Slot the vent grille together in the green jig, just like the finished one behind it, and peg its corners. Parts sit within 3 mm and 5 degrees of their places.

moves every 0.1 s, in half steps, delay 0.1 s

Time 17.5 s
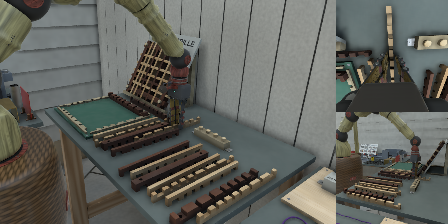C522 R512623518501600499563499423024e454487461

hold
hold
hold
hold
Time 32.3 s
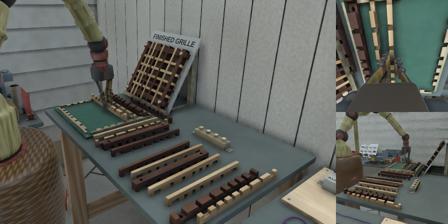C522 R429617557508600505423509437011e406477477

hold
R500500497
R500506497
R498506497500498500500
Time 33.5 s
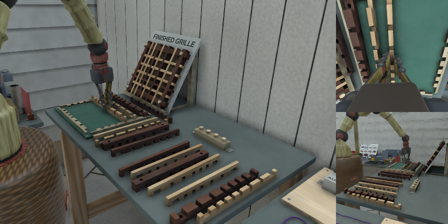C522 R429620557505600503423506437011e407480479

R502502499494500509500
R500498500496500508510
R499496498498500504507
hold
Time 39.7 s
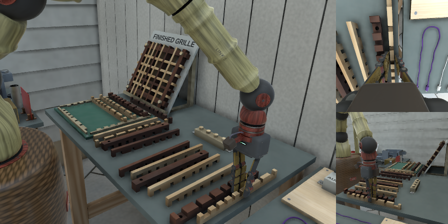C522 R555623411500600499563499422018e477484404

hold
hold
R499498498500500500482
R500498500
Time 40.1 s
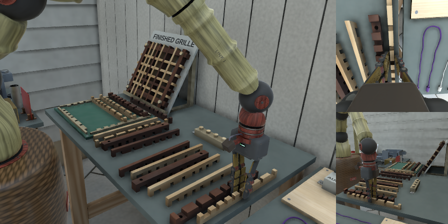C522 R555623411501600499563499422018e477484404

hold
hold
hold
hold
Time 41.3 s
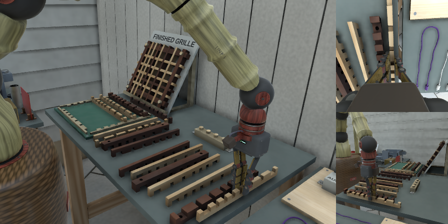C522 R554618412501600499563499422011e473478405

R438446562500508500500
R426468575501516502500
R422486581501522502500
R424492579502526503500
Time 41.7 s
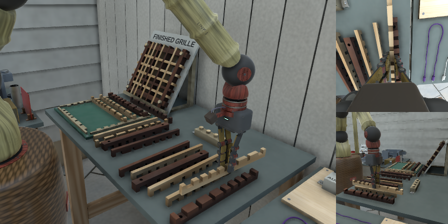C522 R541609425501600499556498417011e462469412

R421496579502528503500
R421496579504528502500
R421498579503528500500
R421498579503530500500
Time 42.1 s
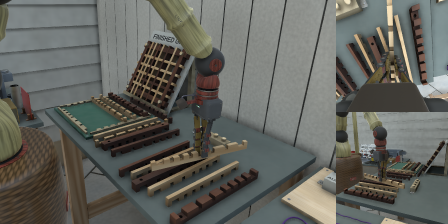C522 R524609443501600500538500408011e453464420

R421498579504530502500
R423496578504530502500
R422498576504528502500
R423496578503528500500
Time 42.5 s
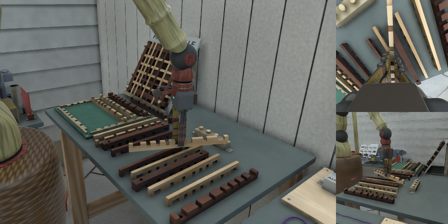C522 R507609460501600501517501401011e444461427

R423496578503530500500
R423496578506530501500
R423498578506528501500
R423496578503528500500
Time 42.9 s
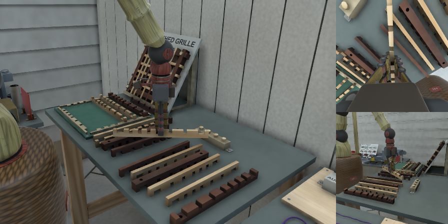C522 R491609477502600503495503400011e435459435

R421496579503530500500
R421498579504530502500
R423498578504528502500
R423496578503528500500
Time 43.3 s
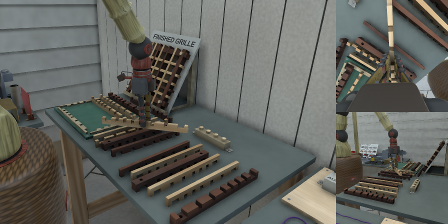C522 R474609494503600504473504404011e427459443

R424496579504528499500
R423498578504530499500
R423498578503530500500
R421496579503528500500
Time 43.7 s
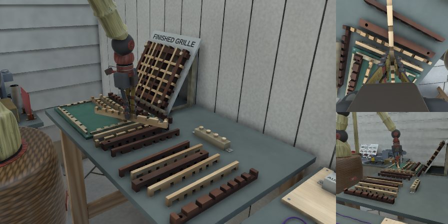C522 R458609511505600505453506412011e419460451

R421496579503528500500
R424496579504528499500
R423496578503528500500
R423498578503528500500
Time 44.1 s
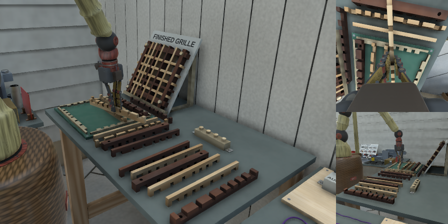C522 R441609529507600505436508424011e410463460

R423502578503524500500
R427508573503518500500
R439516559503512500500
R456526544
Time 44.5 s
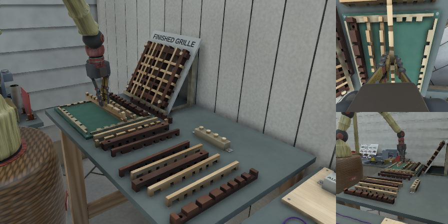C522 R425610546508600504424509436011e403469470

R476528522
R494524505
R501512494502500499500
hold
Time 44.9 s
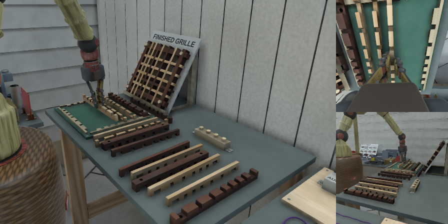C522 R421617550508600505423509437011e402473473

R498496497500500500500
hold
hold
hold
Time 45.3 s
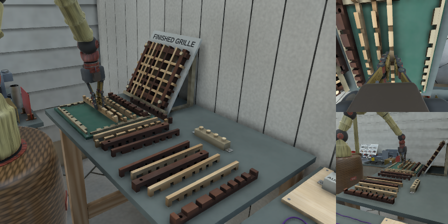C522 R421617550508600505423509437011e402474474

hold
R501494494
hold
hold
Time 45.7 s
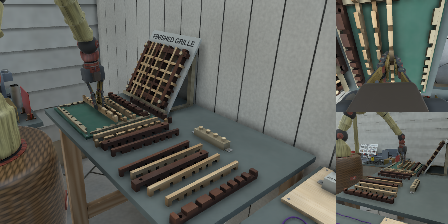C522 R421617550508600505423509437011e402473473

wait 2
R499498496
R499502496
R499506496
R496504495500498500500
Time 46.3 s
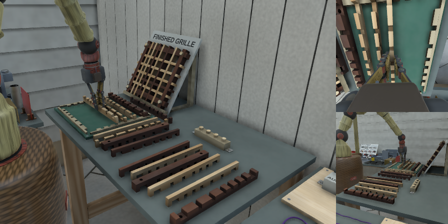C522 R421618550508600505423509437011e402474474

R495500496
R494500499502498499500
R496502501
R494502499501500502500
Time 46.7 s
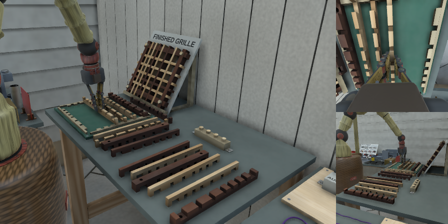C522 R421619550509599505424510436011e402474474

R495500496501502504500
R498502497497502507500
R502502496495500511500
R503504498494500512500
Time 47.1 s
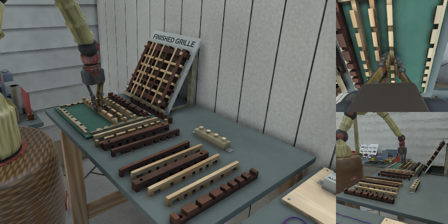C522 R421620550504600503423505436011e404476475

R503502498496500508510
R500498497498500504507
hold
R499496498
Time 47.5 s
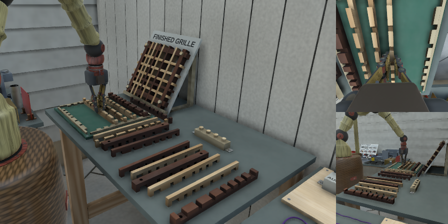C522 R421621550500600500423500436011e405477476

hold
hold
hold
hold
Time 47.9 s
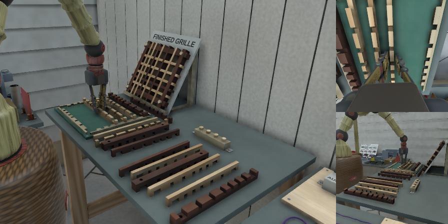C522 R421621550500600500423500436021e405477477

hold
hold
hold
hold
R498480497
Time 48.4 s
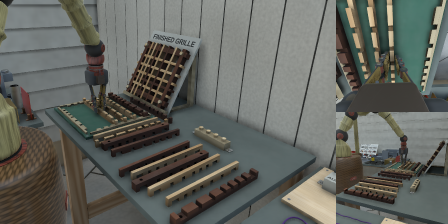C522 R421621550500600500423500436018e405477477

R502464496500500500506
R524446495
R549440492
R575450491
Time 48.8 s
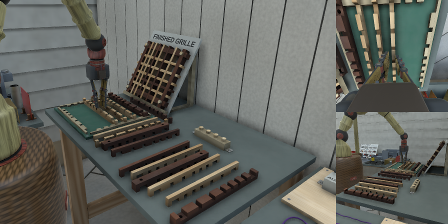C522 R426611550500600501423500436024e407472472

R592472488
R602486488
R603490490
R599494488
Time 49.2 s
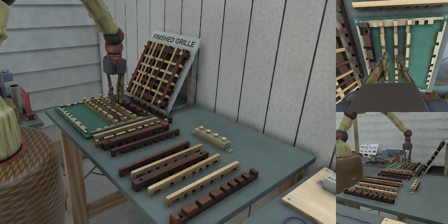C522 R448607547499600500423500437024e418473471

R599494488
R601496486
R601496486
R601498486
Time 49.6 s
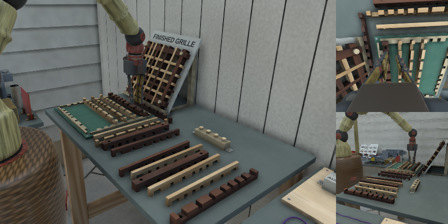C522 R472607545499600500423499436024e429477470

R599500488
R598506489500500497500
R589514487
R572522490
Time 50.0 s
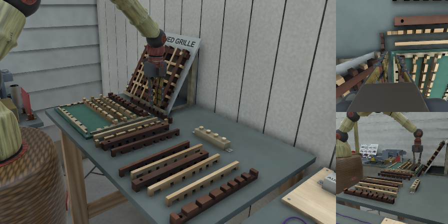C522 R491609543500600500423500437024e440484470

R549528492
R525526494
R508518497
R498508497
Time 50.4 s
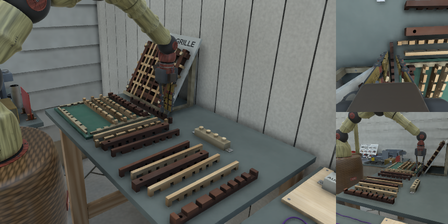C522 R499615543500600500423500437024e445489471

hold
hold
R499496498
hold
hold
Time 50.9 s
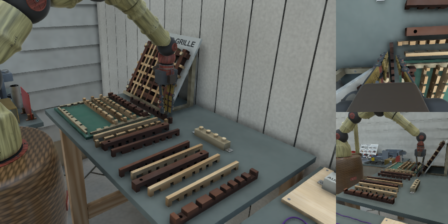C522 R498616543500600500423500437024e445489471

hold
R496496498
hold
R499496498
hold
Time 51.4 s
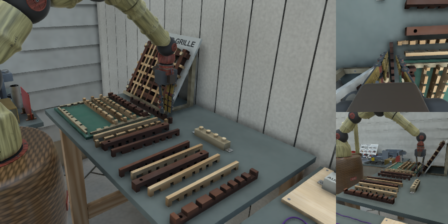C522 R498616543500600500423500437024e445489472

hold
R498520497
R498540497
R498538497
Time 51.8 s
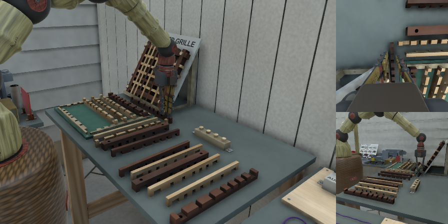C522 R498621543500600500423500437024e446492473

R499516498
hold
hold
hold
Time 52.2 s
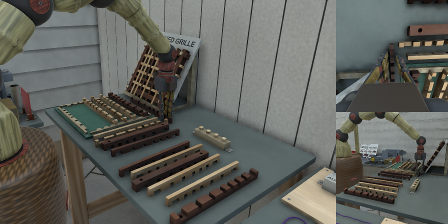C522 R498623543500600500423500437024e446494473

R500496497500500500476
hold
hold
hold
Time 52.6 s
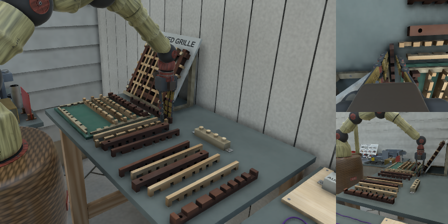C522 R498623543500600500423500437024e446494473

hold
hold
hold
hold
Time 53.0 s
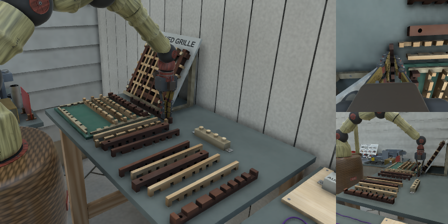C522 R498623543500600500423500437011e446494473

hold
hold
hold
hold
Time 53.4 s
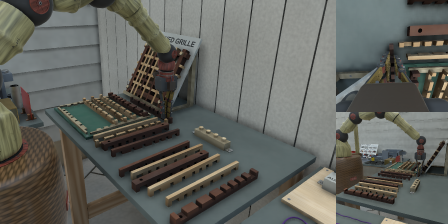C522 R498623543500600500423500437011e446494473

R499478498
R494458495
R476436483500496500500
R453430465500488500500
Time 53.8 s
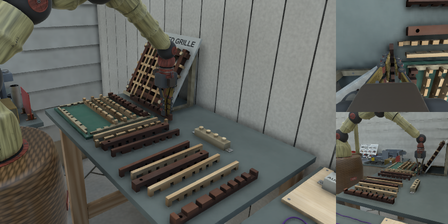C522 R496616542501600500423500436011e444488471

R429442453498464501500
R413464447497440502500
R406484452497424502500
R407492463497418502500
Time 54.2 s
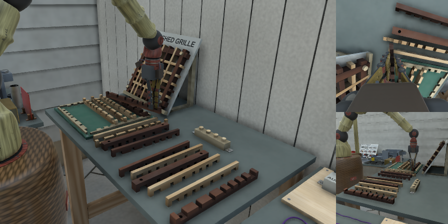C522 R479608532501600499454500411011e433473463

R404498473497416502500
R400498481496414501500
R398496492496414501500
R400496501496416501500
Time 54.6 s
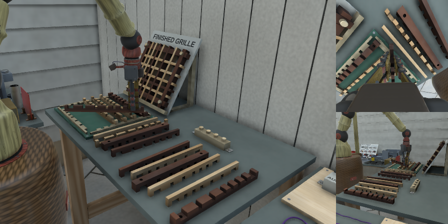C522 R458608528502600497516496401011e422467461

R403496513498418501500
R405496522498416501500
R406496531497416500500
R409498538497416500500
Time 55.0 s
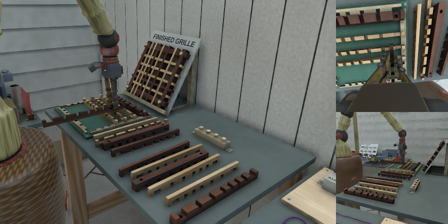C522 R438608533506600497571494430011e410465464

R412498546498416501500
R416496551500416500500
R419496556502416499500
R422496559502416499500
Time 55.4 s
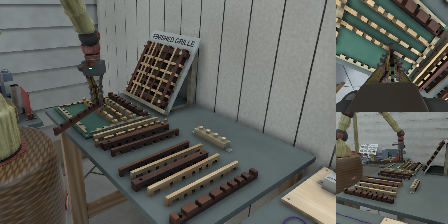C522 R420608544508600500599492486011e401467469

R425496564502416499500
R427496567502418499500
R427502570502422499500
R431506572502430499500
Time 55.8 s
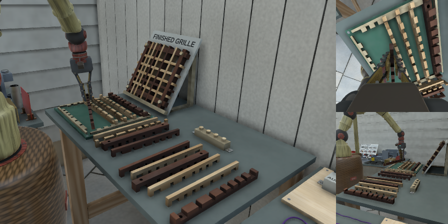C522 R404608559508600504589490546011e393472475

R443516561502454499500
R457524546503480500500
R478526524501494502500
R494522505
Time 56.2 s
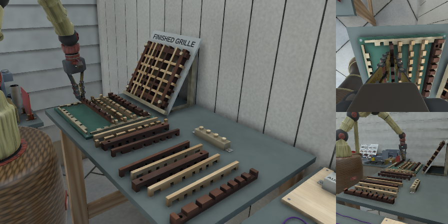C522 R394614570508600506576490564011e389480482

R502512496
hold
hold
hold
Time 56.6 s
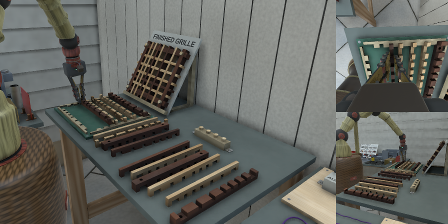C522 R394616570507600506576490564011e389481483

hold
R498502497502500499500
R499506496503500500500
R499504496
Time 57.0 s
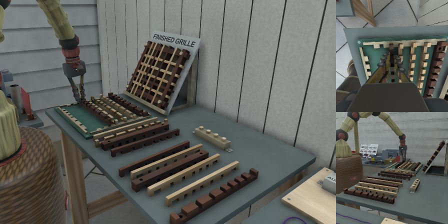C522 R394617570507599507576490564011e389481483

R499500496501504502500
R499500496500504500500
R501504494
R500504493499500498500
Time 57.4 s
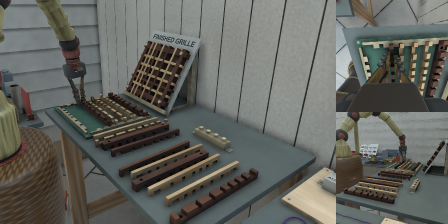C522 R395618569507599507577490563011e389482483

R497502492
R496500495498500501500
R499502498495500506500
R500504500490500510500
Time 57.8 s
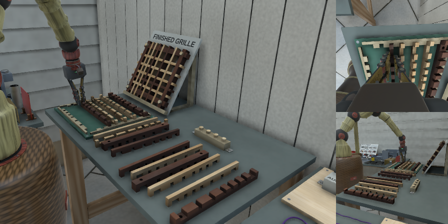C522 R395619569506600505577492563011e389483484

R500506500491500509510
R500502500495500506507
hold
Re499504513
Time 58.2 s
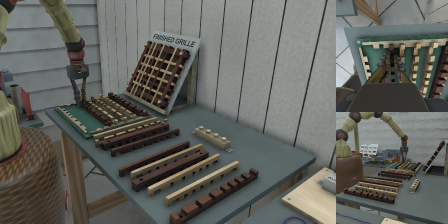C522 R395620570501600500577500563017e391486487

hold
hold
hold
hold
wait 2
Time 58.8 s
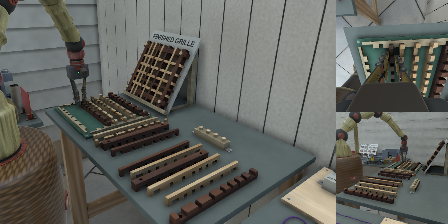C522 R395620570501600500577499563018e391485487

R498496497
R499496496
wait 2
R500494497
R499478498
R503460493500502500500
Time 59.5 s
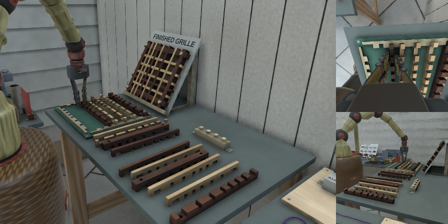C522 R395618570501600500577499563018e391484487

R521444478502512499500
R544442456500526500500
R566454438500538500500
R576474428500548500500
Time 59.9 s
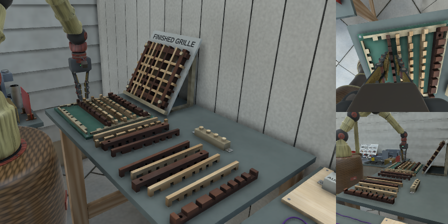C522 R404608562501600501587499549018e396474478

R578488424500552500500
R579494426497552500500
R581496424497552500500
R580496423499552498500
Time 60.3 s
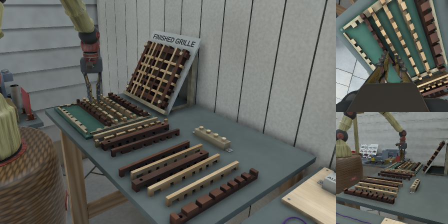C522 R421608546501600500599499512018e404467469

R580496423499552498500
R580496423499552498500
R581496424499552498500
R581496424500552500500
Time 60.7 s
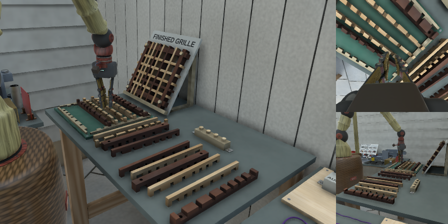C522 R439607530501600500596499473018e413463461

R580498423500552500500
R580500423499552498500
R579504426499552498500
R575512429499548498500
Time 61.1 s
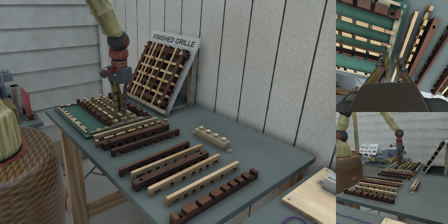C522 R457608513500600501579500438018e421461453

R561522441499536498500
R546528457499524498500
R524528475499514498500
R507522490
